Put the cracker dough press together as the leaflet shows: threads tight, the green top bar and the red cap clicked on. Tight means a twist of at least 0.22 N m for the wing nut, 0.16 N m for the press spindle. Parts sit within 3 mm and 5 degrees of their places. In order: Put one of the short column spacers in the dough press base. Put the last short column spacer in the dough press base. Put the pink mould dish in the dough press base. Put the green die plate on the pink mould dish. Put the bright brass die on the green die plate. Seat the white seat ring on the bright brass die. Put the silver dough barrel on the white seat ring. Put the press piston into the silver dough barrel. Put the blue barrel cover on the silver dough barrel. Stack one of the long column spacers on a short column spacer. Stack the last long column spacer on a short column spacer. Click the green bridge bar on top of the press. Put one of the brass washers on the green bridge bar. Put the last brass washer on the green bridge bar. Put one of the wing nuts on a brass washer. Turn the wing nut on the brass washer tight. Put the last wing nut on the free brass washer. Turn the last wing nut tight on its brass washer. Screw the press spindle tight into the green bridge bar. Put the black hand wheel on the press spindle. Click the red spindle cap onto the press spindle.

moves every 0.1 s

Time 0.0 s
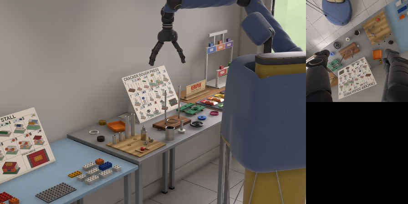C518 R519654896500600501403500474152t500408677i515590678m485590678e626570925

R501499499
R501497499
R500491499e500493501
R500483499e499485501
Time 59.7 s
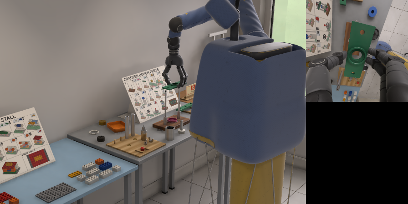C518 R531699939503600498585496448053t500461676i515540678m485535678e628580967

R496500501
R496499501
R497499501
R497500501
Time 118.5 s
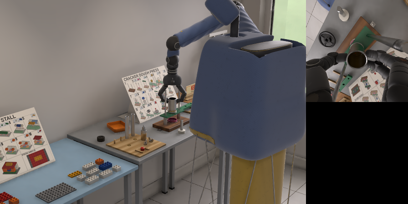C518 R527728941499600500400499509042t500465660i515531660m485530660e620598974

R500503498
R500503498
R500501498
R500498499
hold
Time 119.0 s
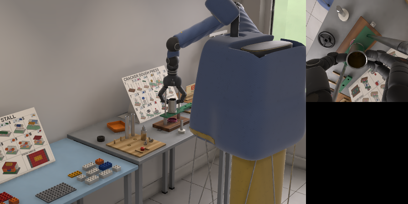C518 R527729941499600500400499509042t500465659i515530660m485530660e620599975

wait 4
R500499498t500507497i500494499m500494499
R500499498500500499500t500503499i500497500m500498500
Rt500500501i500501500m500501500
Rt500499502i500502500m500502500
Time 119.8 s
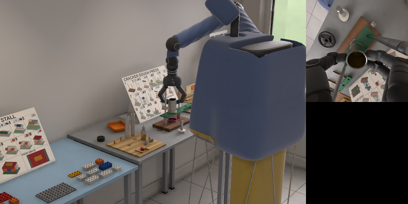C518 R527729941500600500400500509045t500464660i515532660m485532660e620599975

R500499499t500497505i500503500m500503500
Rt500497505i500503500m500503500
Rt500498504
Rt500500499i500503503m500503503
Rt500501497m500503504
Ri500502503
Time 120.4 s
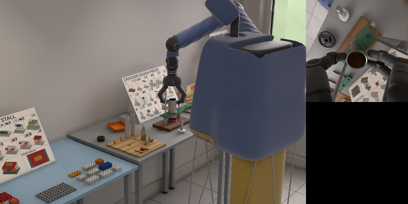C518 R527729941500600500400500509052t500462664i515536663m485536663e619599975

hold
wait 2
R500498498
R500497498
R500490499
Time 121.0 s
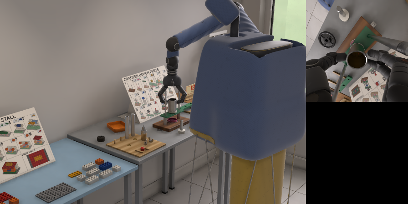C518 R527729941500600500400500509052t500462662i515537664m485537664e619599975

R500481499t500501498i500497496m500498496
R503475499500501500500t500512496i500489496m500489496
R508473499500502500500i500488497m500488497
R520478496500503500500i500494499m500490499e525489498
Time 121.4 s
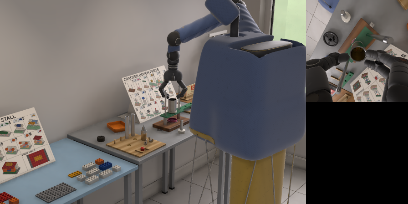C518 R529720941500600500401500510035t500471659i515529660m485529660e624594974

R531485491500503499500i500495500
R531495478500502499500t500502500
R525506465e509506502
R515518457500499499500e490509503
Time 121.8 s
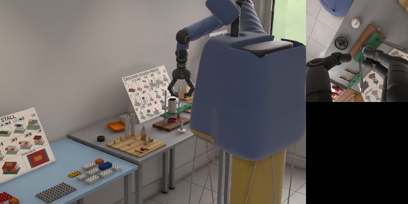C518 R540717935500600500401500513027t500474658i515524660m485524660e633593973

R506526453500498499500e474513504
R499530454499498499500e465518504
R495530459499498500500e462520502
R495524469
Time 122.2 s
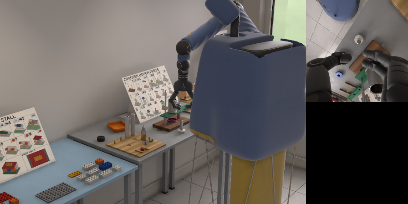C518 R542729916501600500401501511026t500475658i515524660m485524660e617599974

R497516478500499500500
R499508488
R500502495
hold
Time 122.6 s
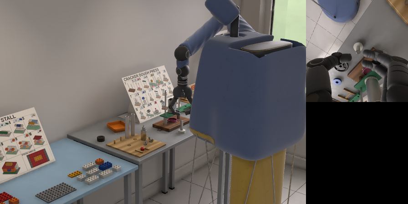C518 R541736908501600500400501510026t500475658i515524660m485524660e610602974

hold
R499507500
R499516501
R500521500
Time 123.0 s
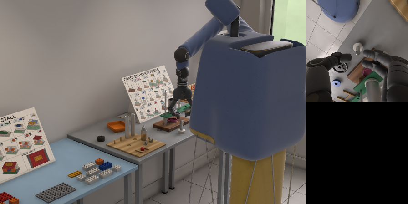C518 R541738908501600500400501509026t500475658i515524660m485524660e609605975

R500522500e500518505
R500519499500499501500e500515503
R499513499
R500506498500500500500
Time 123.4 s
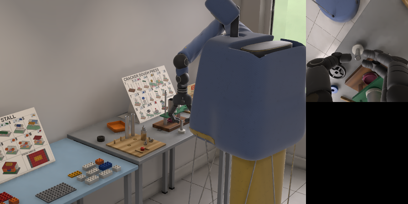C518 R541748909500600500400500509026t500475658i515524660m485524660e607611976

hold
R500499499
Rt500502500i500496500m500496500
Rt500503500i500495500m500495500
Rt500503500i500495500m500495500
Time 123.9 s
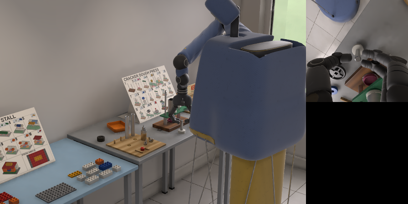C518 R541749909500600500400500509022t500476658i515521660m485521660e607612976

Rt500504500i500495500m500495500
Ri500495500m500495500
Rt500503500i500495500m500495500
Rt500504500i500495500m500495500
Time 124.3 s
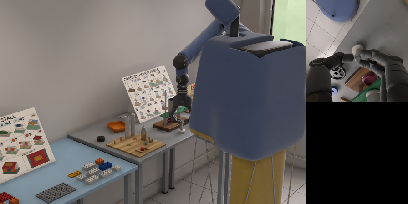C518 R541749909500600500400500509013t500480659i515516660m485516660e607612976

Rt500504500i500495500m500495500
Rt500504500i500495500m500495500
Rt500501500i500499500m500495500
Ri500499499m500500499
